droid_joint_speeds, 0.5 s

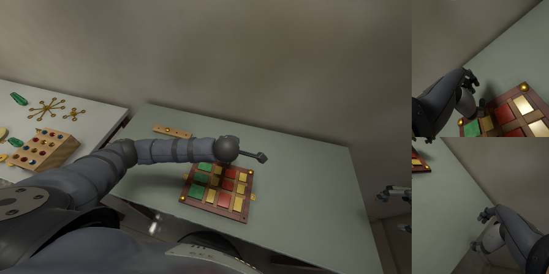R joints 74 111 -93 123 -88 35 168, 359 -443 165, 0 0 -100, 94 35 0, 54, tips 15 12 124, 24 81 126, 6 81 126, -10 40 66, -21 39 59. L joints 45 22 -73 113 14 -94 74, 467 17 73, 0 0 -100, -100 1 0, 20, tips 16 -22 107, 17 -71 108, 6 -43 74, -10 -40 66, -21 -39 60. Torso joints 781. Base. Camera 122 21 634, 58 17 -80, 28 -96 0

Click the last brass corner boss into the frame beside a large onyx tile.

[0.00, 0.00, 0.01, 0.00, 0.00, 0.01, 0.00, 0.44, 0.000, 0.000, 0.000, 0.000, 0.000, 0.000, 0.000, 0.000, 0.000, 0.000, 0.000, 0.000, 0.000, 0.000, 0.000, -0.04, 0.76, 0.23, 0.10, 0.33, 0.56, -0.29, 0.79, 0.000, 0.000, 0.000, 0.000, 0.000, 0.000, 0.000, 0.000, 0.000, 0.000, 0.000, 0.000, 0.000, 0.000, 0.000, -0.002, 0.000, 0.000, 0.000]
